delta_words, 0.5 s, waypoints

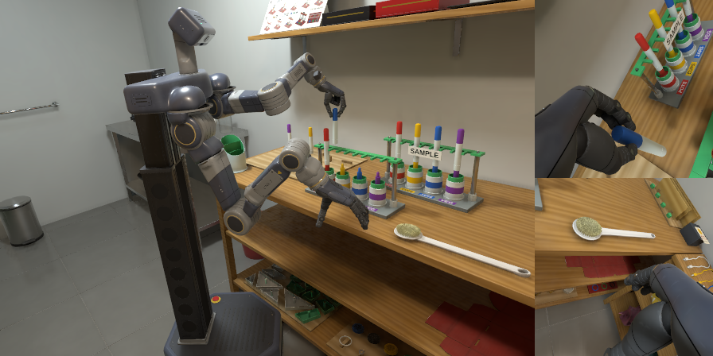R 158 472 843, 0 100 0, 100 0 -7, 96, tips 15 -12 123, 21 106 124, 4 106 125, -13 107 122, -28 104 102. L 254 293 1435, 0 100 0, -100 0 -7, 12, tips 15 -32 124, 25 -59 126, 6 -59 125, -10 -43 56, -22 -42 51. Base. Camera 602, -3 36 93, 100 9 0

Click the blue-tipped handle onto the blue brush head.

R right 0 L right 42 up 40 near 182 cw 22 close 12t503483495i497512495m500506497r500500500l500500500 B500500500
